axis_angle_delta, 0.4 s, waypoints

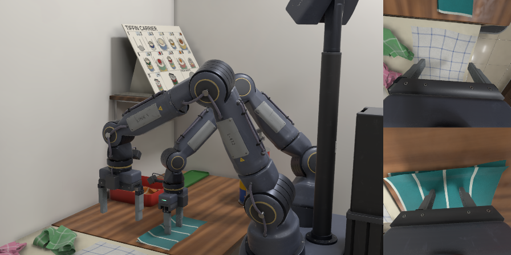R 434 51 15, 0 0 -100, -1 -100 0, 60. L 450 311 147, 0 0 -100, -100 1 0, 108. Base. Camera -327 1354 625, 46 -87 -18, -88 -47 1

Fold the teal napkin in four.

right position: 0.0 0.0 -0.5; gripper: 5.6
left position: 0.0 0.0 0.0
base: 0.0 0.0 0.0
